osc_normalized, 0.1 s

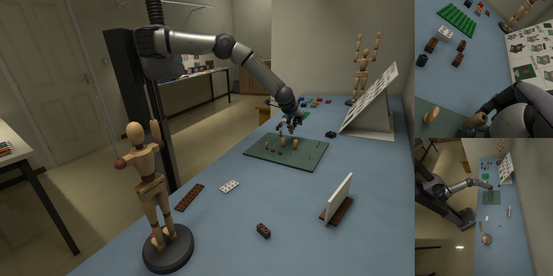R 617 -45 781, -7 8 -99, 79 61 -1, 5, tips 13 27 105, 13 51 106, 6 37 58, -9 34 51. Base. Camera 432 -922 1143, -22 89 -40, 98 19 -12

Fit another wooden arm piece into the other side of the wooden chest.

[-0.004, -0.006, 0.012, 0.000, 0.000, 0.000, 1.00, 0.000, 0.000, 0.000, 0.000, 0.000, 0.000, 0.000, 0.000, 0.000, 0.000, 0.000, 0.000, 0.000, 0.000, 0.000]
